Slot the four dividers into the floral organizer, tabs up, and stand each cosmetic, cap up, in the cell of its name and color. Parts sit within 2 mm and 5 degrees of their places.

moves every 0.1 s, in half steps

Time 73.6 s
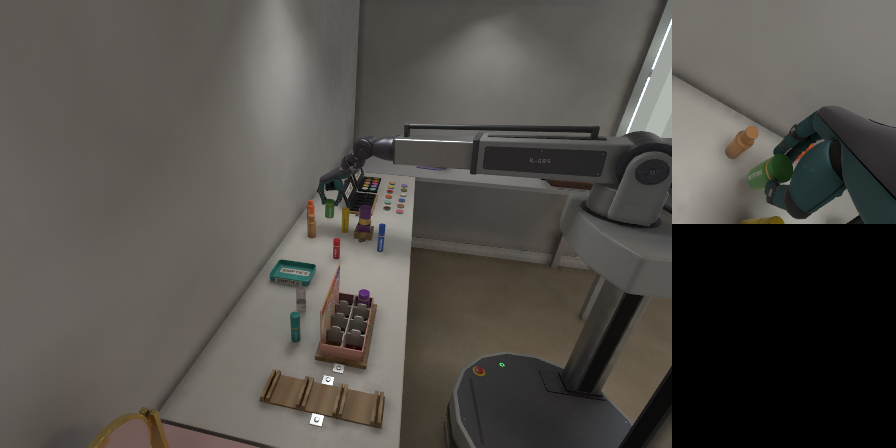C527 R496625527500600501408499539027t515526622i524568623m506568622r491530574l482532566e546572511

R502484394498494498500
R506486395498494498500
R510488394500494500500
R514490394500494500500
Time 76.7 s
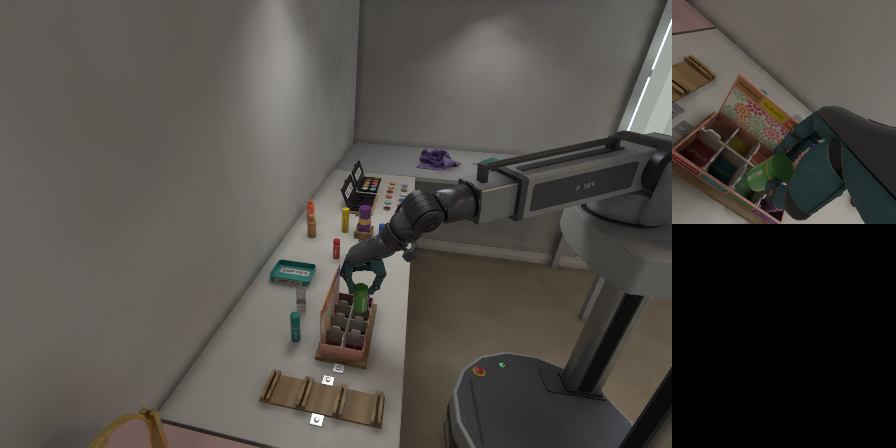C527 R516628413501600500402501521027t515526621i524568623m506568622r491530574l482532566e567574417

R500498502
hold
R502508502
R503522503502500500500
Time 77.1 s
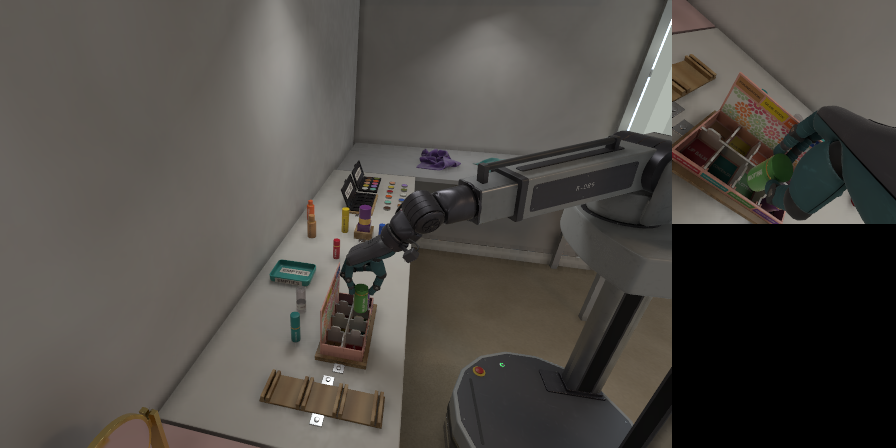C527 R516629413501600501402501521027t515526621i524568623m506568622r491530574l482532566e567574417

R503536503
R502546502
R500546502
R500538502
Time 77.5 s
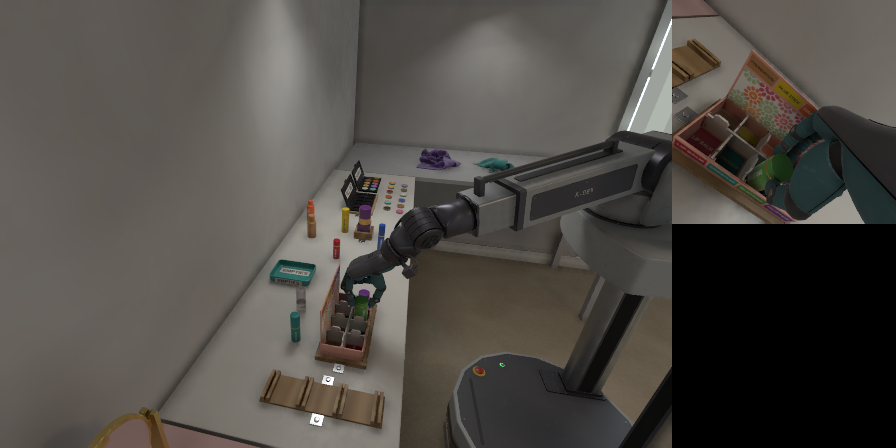C527 R516638413501600501402500521027t515526621i524568623m506568622r491530574l482532566e568581417

R500524502
Rt501503500m500498500
Rt501502500i500499500m500499500r500500499
Rt500500499i500501500m500501500r500500501l500500501
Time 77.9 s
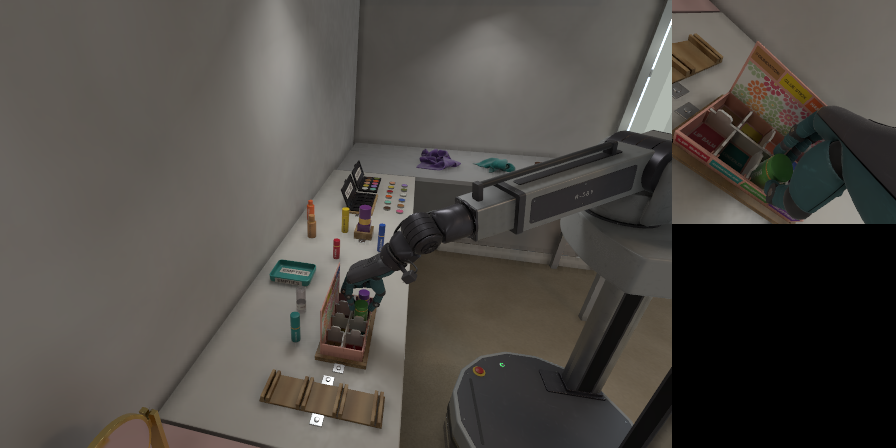C527 R516640413500600501402500521028t515525622i524568623m506568623r491530574l482532566e567584417

Rt500499500r499500500l499500500
Ri500501500m500501500r500500499l501500500
Rt500499500i500501500m500501500r500500499l501500500
Rt500498500i500502500m500502500l501500500
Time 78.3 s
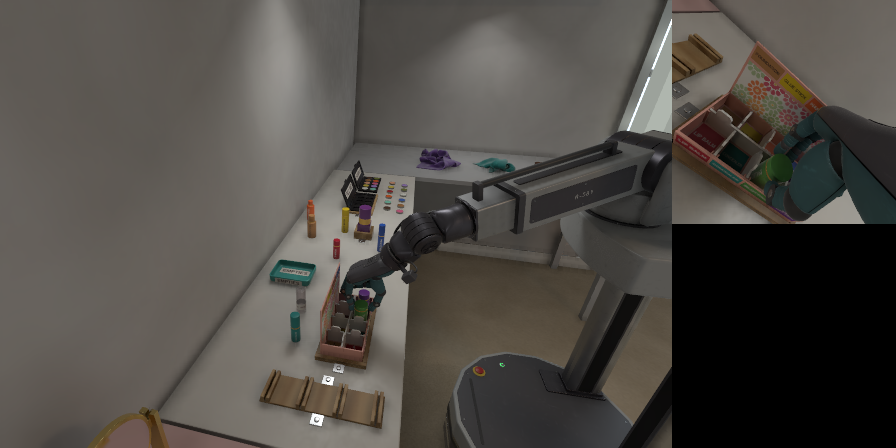C527 R516640413500600501402500521030t515524621i524569623m506569623r491530574l482531566e568584417

Ri500503500m500504500r500500501l500500502
Rt500498500i500503500r500501503l500501502
Rm500503500l500501502
Ri500502500r500501502l500501502
Rl500501502
Rr500500501l500500503
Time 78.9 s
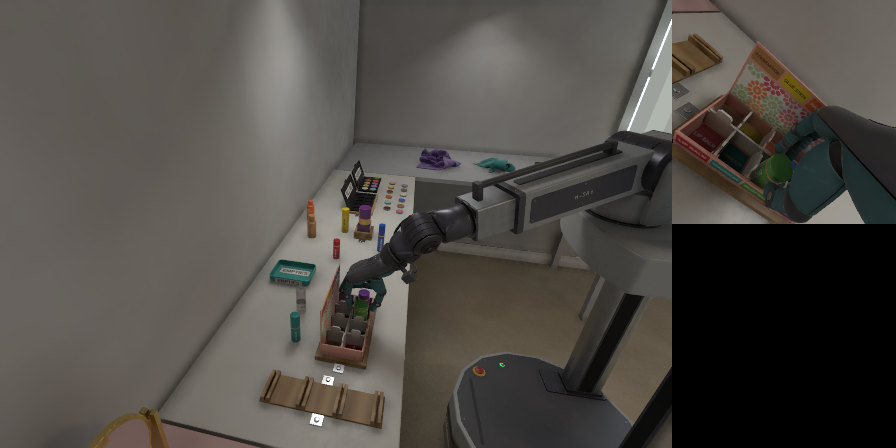C527 R516640413500600501402500521037t515522621i524574623m506574623r491531577l482532569e567584417

Rl500500501
Rl501500501
hold
R499486504
R499464504l500500501
R504448519t500499500
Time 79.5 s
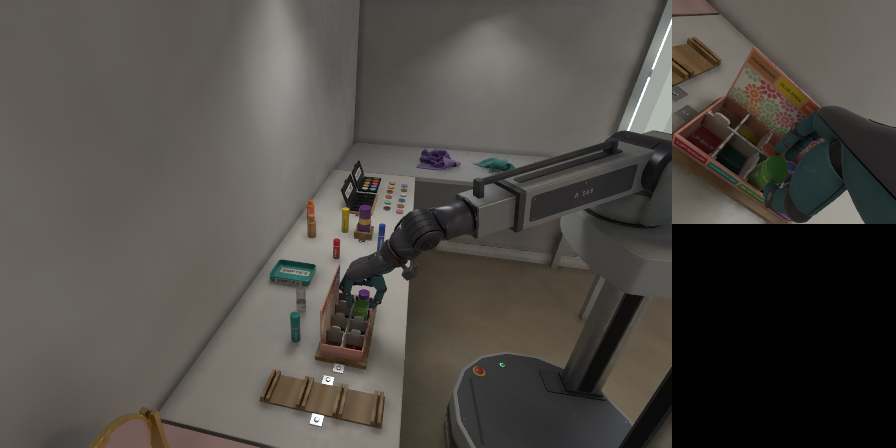C527 R516637413501600501402500521037t515522621i524574623m506574623r491531578l482532570e568581417

R512444546
R518454574
R518468592
R509484603
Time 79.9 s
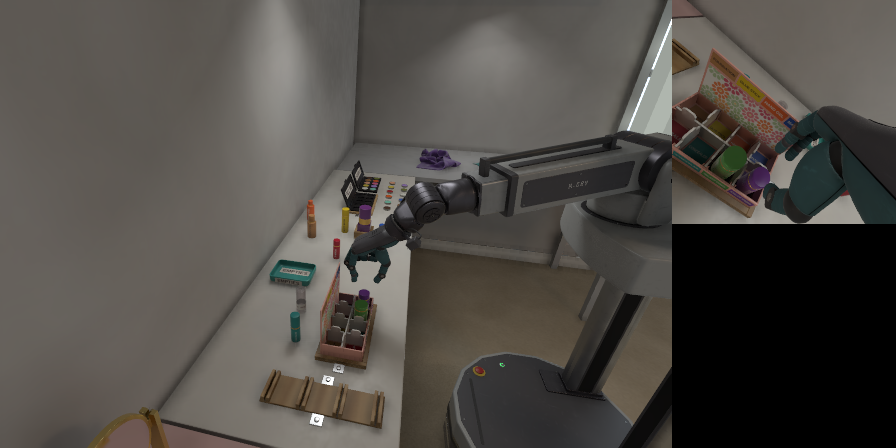C527 R520627426500600501402500521038t515521621i524574623m506574623r491531578l482532570e571573428

R496498606
R484508607
R472516604
R465518601
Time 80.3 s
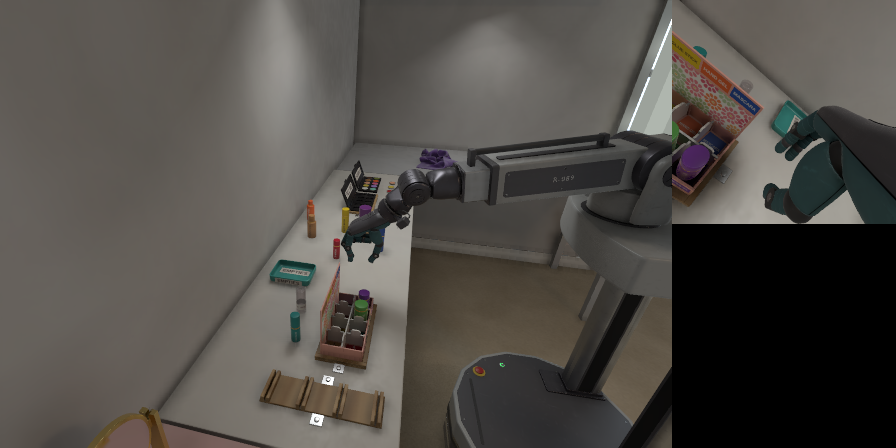C527 R517628448501600501402500521038t515521621i524574623m506574623r491531578l482532570e569574446

R461518598
R459516597500502502500
R461516600
R463512600
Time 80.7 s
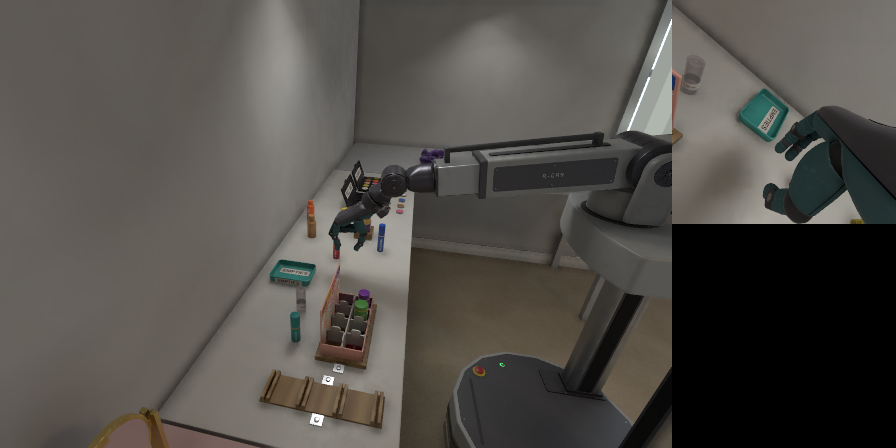C527 R508631468500600500402500521038t515521621i524574623m506574623r491531578l482532570e560577463

R467508601500500500500
R473506592
R480506579
R488504553
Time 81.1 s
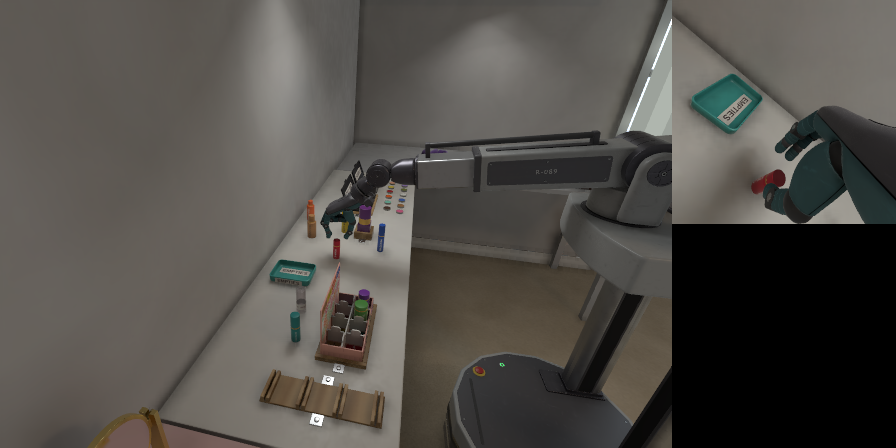C527 R502633487500600500402500521038t515521621i524574623m506574623r491531578l482532570e554579479

R496502526
hold
R500500500
hold
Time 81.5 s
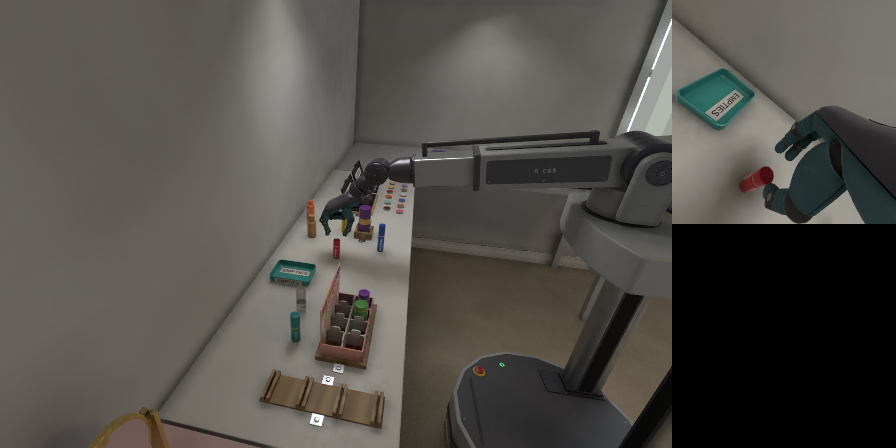C527 R502633490500600500402500521038t515521621i524574623m506574623r491531578l482532570e553579482

hold
hold
R498500500
hold
R500500500
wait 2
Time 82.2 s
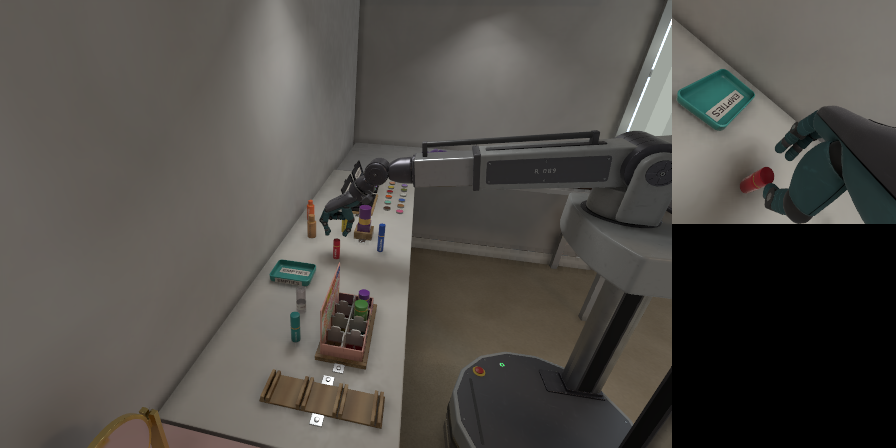C527 R502633490500600500402500521038t515521621i524574623m506574623r491531578l482532570e553579481

R502518498
R505536497
R502542498
R500536500
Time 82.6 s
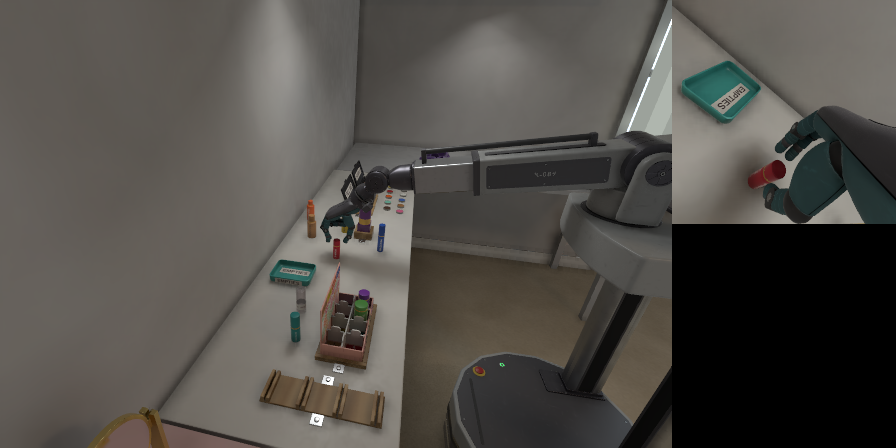C527 R502640490500600500402500521038t515521621i524574623m506574623r491531578l482532570e554584481

R500522500
R500508500
hold
R500500502t500501500i500499500m500499500
Rt500504500i500496500m500495500
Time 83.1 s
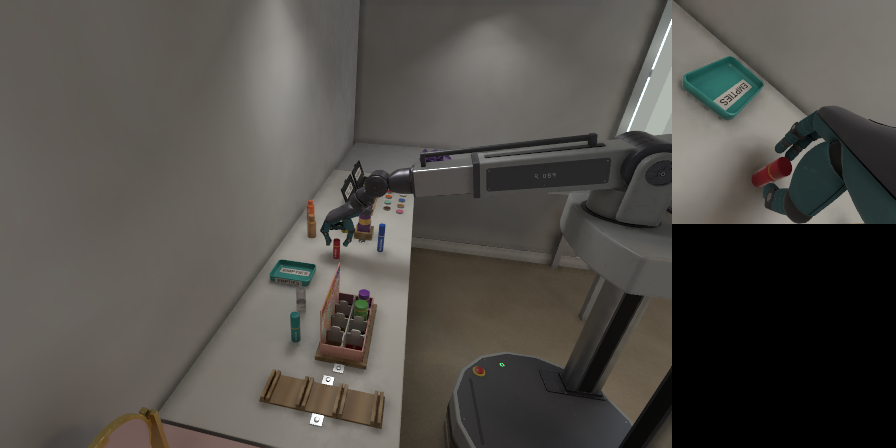C527 R502642490500600500402500521037t515522621i524573623m506573623r491531578l482532570e554586481

Rt500508500i500492500m500492500
Rt500510500i500490500m500490500
Rt500502500i500499500m500499500r500500499l501500500
Rt500502500i499500500m500499500r500499497l501500498
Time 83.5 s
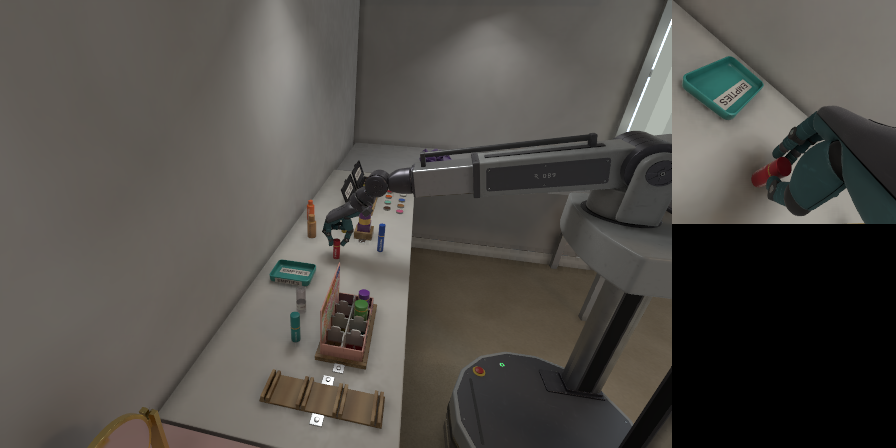C527 R502642490500600500402500521022t515529621i524566623m506566623r491531578l482532570e554586481

Rt500499501i500498500m500498500r500500499l500500501
Rt500503501i500495500m500496500r500500501
Rt500501500i500497500m500499500r500500501
Rt500504499i500498500m500499500r500500499l501500499
